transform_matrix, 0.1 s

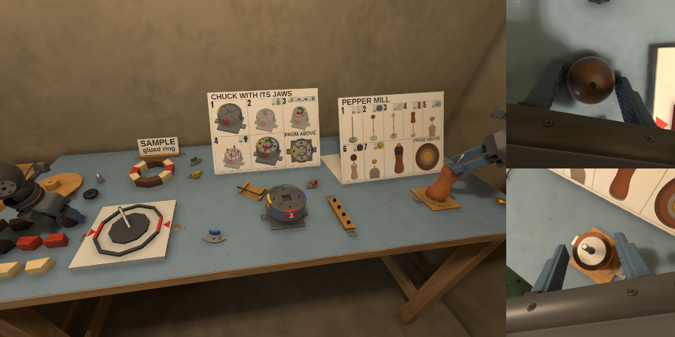R 778 -461 992, 26 56 -79, 91 -42 0, 58. L 449 632 872, 34 3 -94, 9 -100 0, 67. Base. Head 12 36. Camera 142 18 1355, 79 17 -59, 21 -98 0
right matrix: 0.334 0.907 0.258 0.778 0.713 -0.422 0.560 -0.461 0.616 -0.003 -0.788 0.992; gripper: 0.058
left matrix: 0.937 0.087 0.339 0.449 0.081 -0.996 0.034 0.632 0.341 -0.004 -0.940 0.872; gripper: 0.067
base: 0.000 0.000 0.000
head: 0.207 0.623

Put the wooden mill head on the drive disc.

right matrix: 0.333 0.907 0.259 0.778 0.713 -0.422 0.559 -0.461 0.617 -0.001 -0.787 0.992
left matrix: 0.937 0.087 0.338 0.449 0.081 -0.996 0.033 0.632 0.339 -0.004 -0.941 0.872; gripper: 0.043
